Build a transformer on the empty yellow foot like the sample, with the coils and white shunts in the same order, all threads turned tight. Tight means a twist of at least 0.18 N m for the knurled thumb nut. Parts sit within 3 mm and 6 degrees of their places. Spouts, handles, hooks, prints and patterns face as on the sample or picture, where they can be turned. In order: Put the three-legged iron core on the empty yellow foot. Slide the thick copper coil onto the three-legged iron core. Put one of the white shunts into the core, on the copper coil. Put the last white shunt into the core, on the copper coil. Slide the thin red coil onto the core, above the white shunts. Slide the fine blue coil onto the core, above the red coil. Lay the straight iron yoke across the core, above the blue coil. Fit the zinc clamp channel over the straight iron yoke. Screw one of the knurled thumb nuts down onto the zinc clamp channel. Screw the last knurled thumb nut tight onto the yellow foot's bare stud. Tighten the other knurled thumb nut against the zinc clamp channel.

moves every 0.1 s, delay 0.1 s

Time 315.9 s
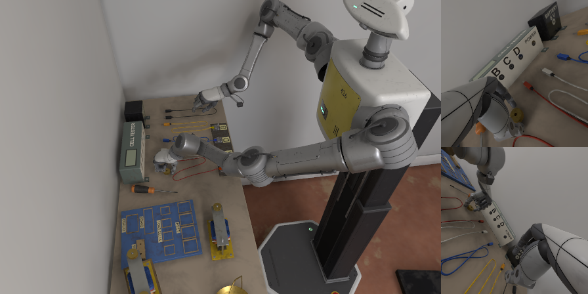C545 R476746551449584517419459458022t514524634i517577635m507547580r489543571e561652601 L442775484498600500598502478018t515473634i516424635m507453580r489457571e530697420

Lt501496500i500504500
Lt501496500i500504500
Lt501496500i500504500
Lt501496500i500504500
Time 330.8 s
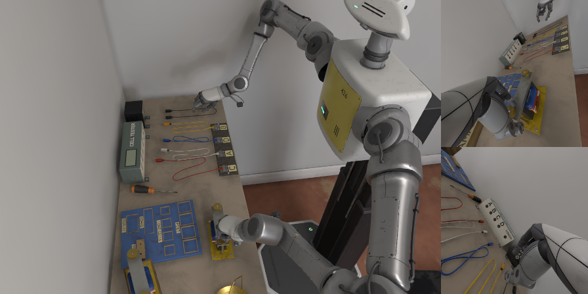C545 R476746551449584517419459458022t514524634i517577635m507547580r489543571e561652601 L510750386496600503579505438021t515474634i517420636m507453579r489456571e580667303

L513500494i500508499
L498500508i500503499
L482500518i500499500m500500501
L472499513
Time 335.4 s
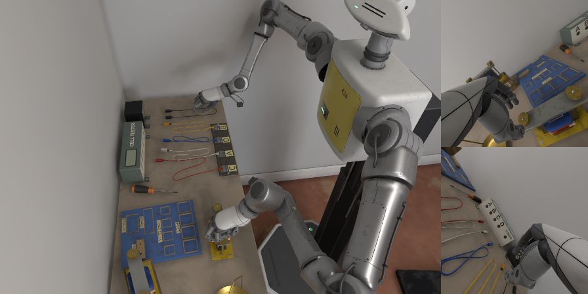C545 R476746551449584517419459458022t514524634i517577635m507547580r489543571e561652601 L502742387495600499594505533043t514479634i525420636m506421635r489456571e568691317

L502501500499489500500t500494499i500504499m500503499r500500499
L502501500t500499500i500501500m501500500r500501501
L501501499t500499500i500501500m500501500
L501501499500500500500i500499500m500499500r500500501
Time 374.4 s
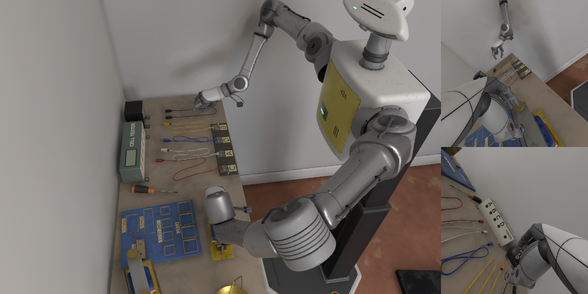C545 R476746551449584517419459458022t514524634i517577635m507547580r489543571e561652601 L500742404499600505520505402040t514477634i526421635m507421635r489456571e541637323

L509501453500484500500
L507501462500487500500
L505501474500491500500
L502500486
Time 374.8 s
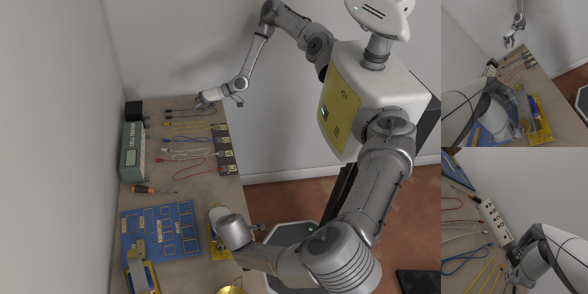C545 R477746551449584517419459458022t514524634i517577635m507547580r489543571e561652601 L502742388499600505538506407040t514477634i526421635m507421635r489456571e554638312

L501500495
L501500500499500500500
hold
hold
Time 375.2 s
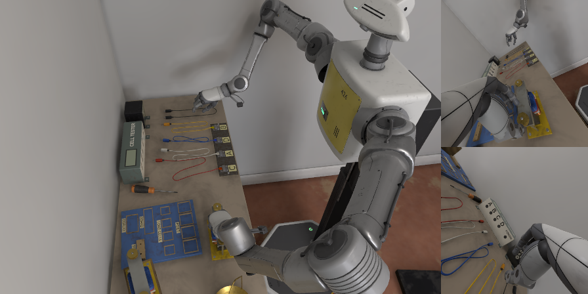C545 R476746551449584517419459458022t514524634i517577635m507547580r489543571e561652601 L502742387498600505539505408040t514477634i526421635m507421635r489456571e555637312

L500500499
L499502499501499501500
L499507499
L501510499
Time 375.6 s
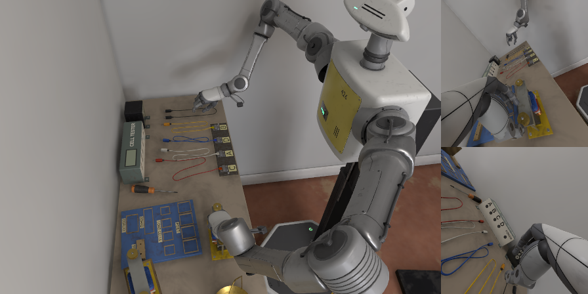C545 R476746551449584517419459458022t514524634i517577635m507547580r489543571e561652601 L502744387498600505540506408040t514477634i526421635m507421635r489456571e555639312

L501511500500500500500
L501510500
L501508499
L501507499
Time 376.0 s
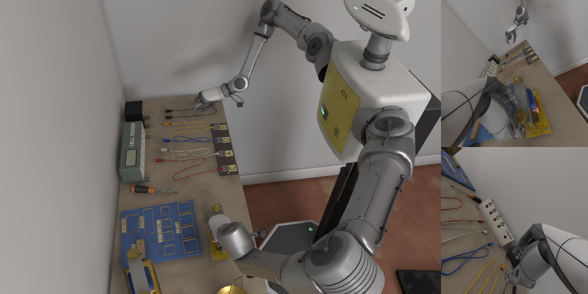C545 R476746551449584517419459458022t514524634i517577635m507547580r489543571e561652601 L502748387498600505540506408040t514477634i526421635m507421635r489456571e555643312

L501505500
L502503500
hold
L501500499
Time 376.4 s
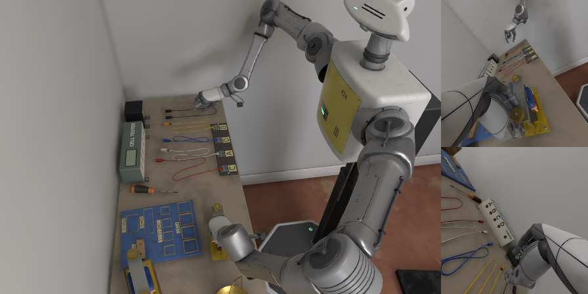C545 R476746551449584517419459458022t514524634i517577635m507547580r489543571e561652601 L502750387498600505540506408040t514477634i526421635m507421635r489456571e555645312

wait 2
L501499500
hold
Lt500498500i500501500m500502500
Lt501495500i500505500m500505500
Lm500505500
Lt501496500i500505500m500505500
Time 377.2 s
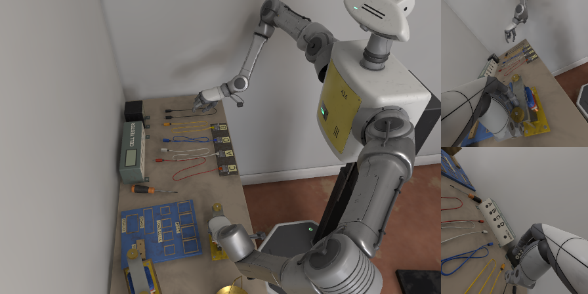C545 R476746551449584517419459458022t514524634i517577635m507547580r489543571e561652601 L502750387498600505540506408032t515473634i526425635m507425635r489456571e555645312

Lt501496500i500505500m500505500
Lt501496500i500505500m500505500
Lt501496500i500505500m500505500
Lt501496500i499500500m500500499
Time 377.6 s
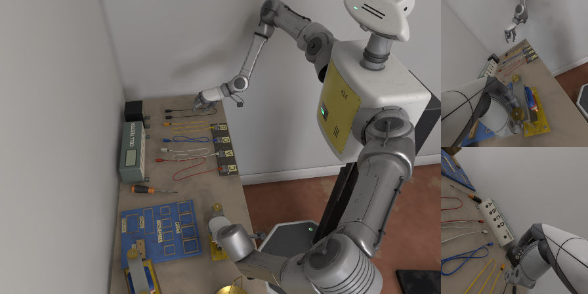C545 R476746551449584517419459458022t514524634i517577635m507547580r489543571e561652601 L502750387498600505540506408024t515470634i526430636m507430636r489456571e555645312

Lt501486496i499507498m499508497r500500499
Lt503470489i498515495m499515493r500500497
Lt505460481i497521492m499522490
Lt504461481m499521490r500500497
Lt505461481i496522492m498522490r500500497
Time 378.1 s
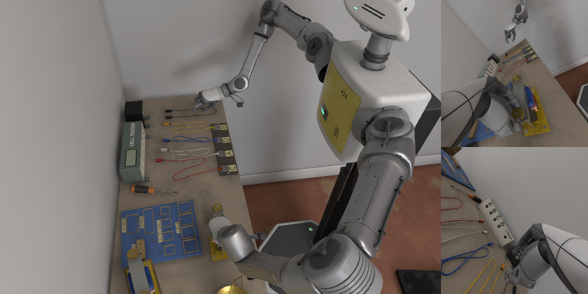C545 R476746551449584517419459458022t514524634i517577635m507547580r489543571e561652601 L502750387498600505540506408019t516467634i526431635m508430635r489456568e555645312

Lt504461482r500500497
Lt504461482r500500497
Lt504461481r500499497
L501499500500504500500t504461481m502519491r500499497
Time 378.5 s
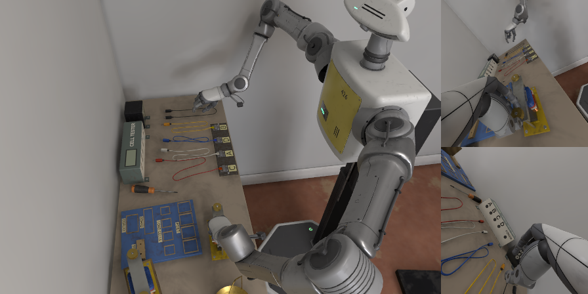C545 R476746551449584517419459458022t514524634i517577635m507547580r489543571e561652601 L502750387498600505540506408018t516466634i526431635m504433635r489456564e555645312

L501499500500508500500t504461481r500499497
L501499500500513500500t504461481
L502499500500516500500t504461481i496523491r500499498
L502499501500514500500t503461481
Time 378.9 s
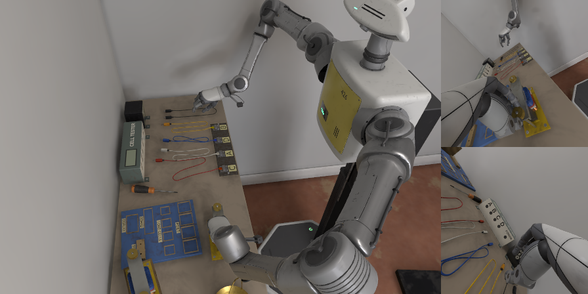C545 R476746551449584517419460458022t514524634i517577635m507547580r489543571e561652601 L501750386498600505525506403018t516466634i526430636m506433635r489455561e552644314

L503499501500511500500t503462481i496525490m500518491r500499499
L504499501500508499500t503462482
L504499500500507499500t503462482m500516492
L504499500500507500500t503462482
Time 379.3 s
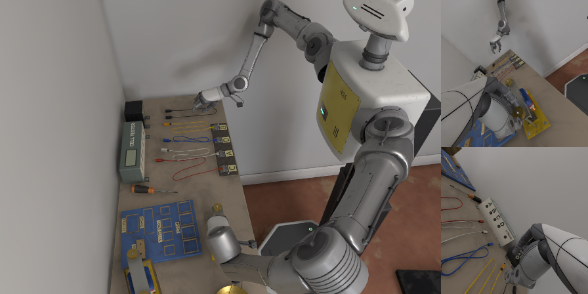C545 R476746551449584517419459458022t514524634i517577635m507547580r489543571e561652601 L501750387499600506513506401017t516465633i525430636m505435635r489454560e549644315

L504499501500508500500t502462482
L504499501500512499500t502463482
L505499500500516499500t502462482
L505499500500514500500t502462482m501514493
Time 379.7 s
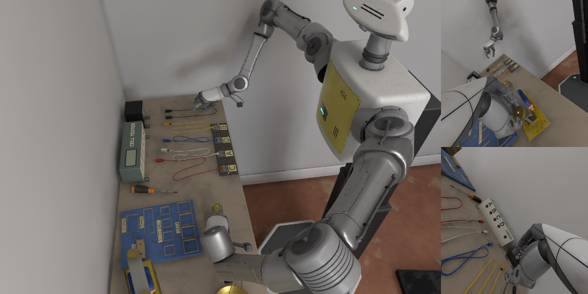C545 R476746551449584517419460458022t514524634i517577635m507547580r489543571e561652601 L500750387500600505497505400016t516465633i525429636m505436634r489454560e546644318

L506499501500510500500t502463482i497526489
L503499499500500500500t501463482m500512493
L503499499t501463482
Lt501463482
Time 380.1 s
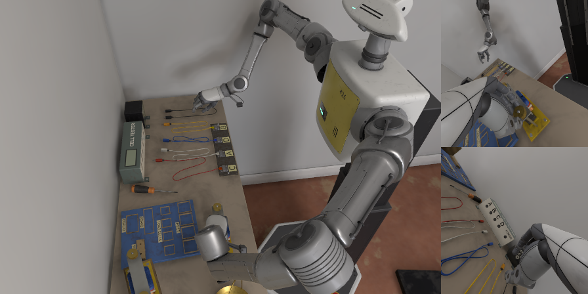C545 R476746551449584517419459458022t514524634i517577635m507547580r489543571e561652601 L500750387500600505494505400016t516465633i526429636m506437634r489454560e545644318

L503499499t501463482
Lt501463482m500512494
Lt500467486i496524491m500510495
L505499499t500484495i498511497m500505498
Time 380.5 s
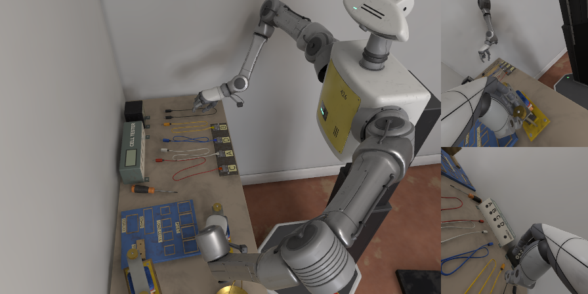C545 R476746551449584517419460458022t514524634i517577635m507547580r489543571e561652601 L500750387500600505494505400015t516465633i526429636m506437634r489454560e545644319

L508499500t500501500i501500500m500499500
L508499500i501500500
Li500499500
L506500499500500499500t500499500i500499500m500500499
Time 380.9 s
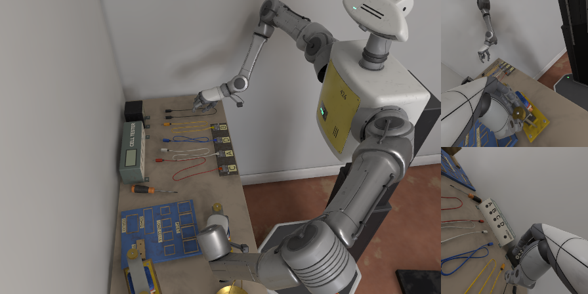C545 R476746551449584517419459458022t514524634i517577635m507547580r489543571e561652601 L501750387500600505493505400021t515469634i526428636m505435635r489454560e546644318

Lt500500499i500497499m500499499
Lt499504500i500495500m500494500r500501502
Lt499508499i500492500m501488500r500502505
Lt498510500i499493500m502485500r500501506
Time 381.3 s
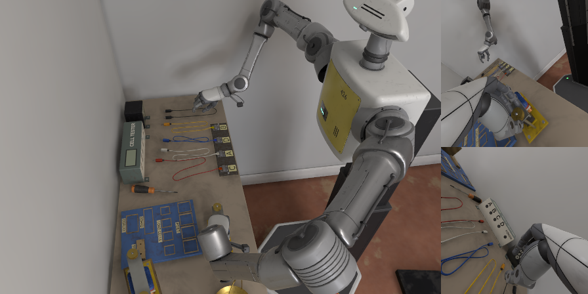C545 R476746551449584517419459458022t514524634i517577635m507547580r489543571e561652601 L502750387501600505493505400031t515473634i526423636m505428634r489455562e546644318

L501499499t499506501i499497500m502491501r500501506
Lt500502501m501498501r500501506
L501495499i500501500
L501488499t500499500
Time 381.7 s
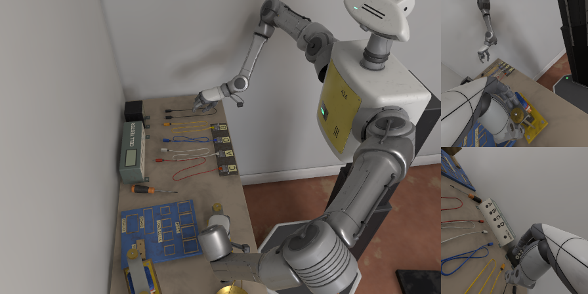C545 R476746551449584517419459458022t514524634i517577635m507547580r489543571e561652601 L502749387501600505494505400042t514479634i525420636m507420635r489457570e546644318

L499477496500499502500r500500501
L496466491499498504500
L492465481498495508500
L487474472497492511500
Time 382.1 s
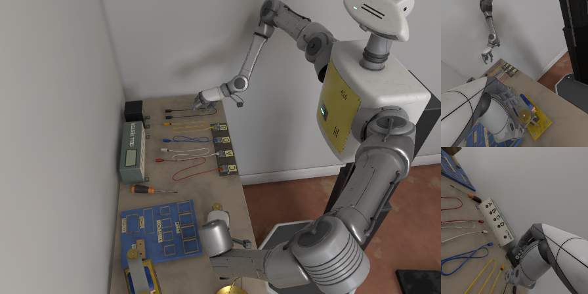C545 R476746551449584517419459458022t514524634i517577635m507547580r489543571e561652601 L499738383494600504497503400042t514478634i526420635m507420635r489457571e551634315

L484484465496490513500
L482491464496490514500
L481495463496491515500
L480499462496490515500
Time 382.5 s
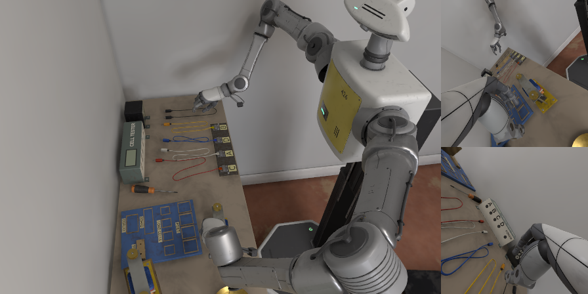C545 R476746551449584517419459458022t514524634i517577635m507547580r489543571e561652601 L491733368475597496511499401041t514478634i526420635m507420635r489457571e562632308

L479501460497489514500
L478503459497489514500
L478506458497489514500
L478507460498490513500
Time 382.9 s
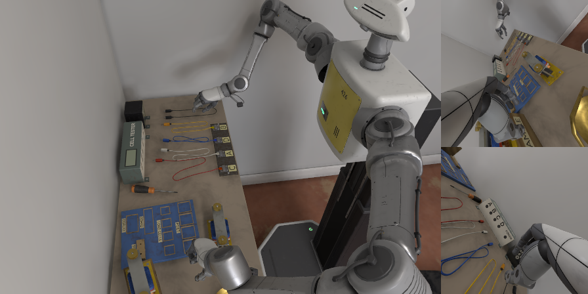C545 R476746551449584517419459458022t514524634i517577635m507547580r489543571e561652601 L480734351458590487526498404041t514478634i526420635m507420635r489457571e572640304

L482507466499491510500
L488505476499493507500
L494502488499496504500
hold
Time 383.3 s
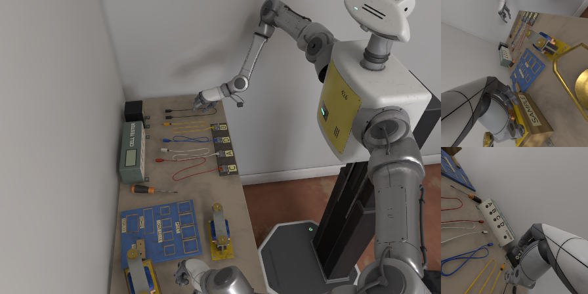C545 R476746551449584517419459458022t514524634i517577635m507547580r489543571e561652601 L474736340450585481536500407041t514478634i526420635m507420635r489457571e576648302

hold
L501499501500500501500
hold
hold
